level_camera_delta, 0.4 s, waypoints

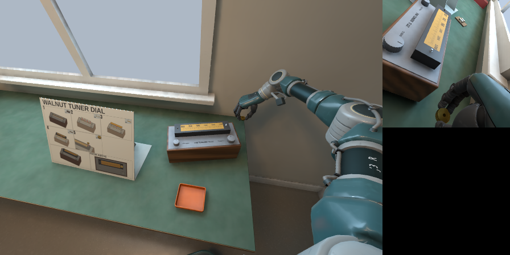R 254 509 542, 0 100 0, -99 0 14, 16, tips 15 32 124, 23 62 125, 6 63 125, -10 43 56, -22 42 51. Base. Camera 1431, 0 73 68, 100 0 0

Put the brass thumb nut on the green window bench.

R500560500501535500484t503525490i498486495m500488495r500500500l500500500 B500500500
